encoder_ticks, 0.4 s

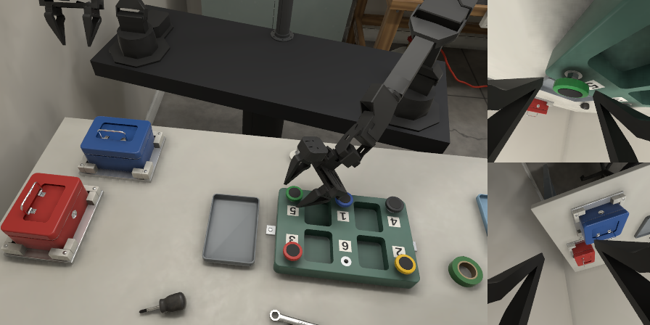R joints 7 -25 115 4 57 -2, 395 -413 234, 53 13 -84, -16 99 5, 66. L joints 21 23 98 49 29 -69, 549 207 65, 42 -55 -72, 79 61 0, 66. Camera 1025 223 748, -60 -18 -78, -31 95 2
2133,1767,3359,2099,2692,2020,66,2281,2309,3158,2606,2381,1259,66

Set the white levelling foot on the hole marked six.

2133,1767,3359,2099,2692,2020,66,2281,2305,3143,2575,2407,1292,66
